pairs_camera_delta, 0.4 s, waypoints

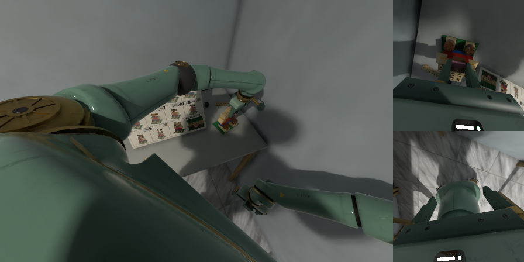R 223 325 602, 0 58 81, 76 53 -37, 110. L 194 -94 686, -11 45 89, -80 48 -35, 31. Base. Head 40 54. Camera 1388, 0 -58 -81

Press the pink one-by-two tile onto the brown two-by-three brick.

R: position x=+0 y=+0 z=+0 | L: position x=+0 y=+0 z=+1 rotation rx=-0.1 ry=+0.0 rz=+0.0 grip=+15 | base forward=+0 left=+0 turn_left=+0.0 | head pan=-0.1 tilt=+0.0
